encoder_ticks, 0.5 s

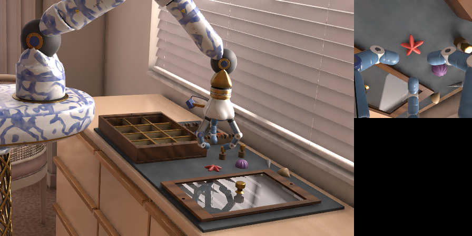R joints 33 49 2 89 -3 42 -38, 502 -271 78, 0 0 -100, 99 15 0, 46, tips 0 -31 132, 27 16 132, -27 16 133. Torso joints 539. Base. Camera -344 -1636 614, 45 85 -27, 89 -44 7
2425,2603,2075,3065,2018,2528,1613,46,0,-31,132,27,16,132,-27,16,133,539,0,0,2048

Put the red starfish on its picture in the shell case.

2420,2632,2071,3064,2014,2499,1619,46,0,-31,132,27,16,132,-27,16,133,539,0,0,2048
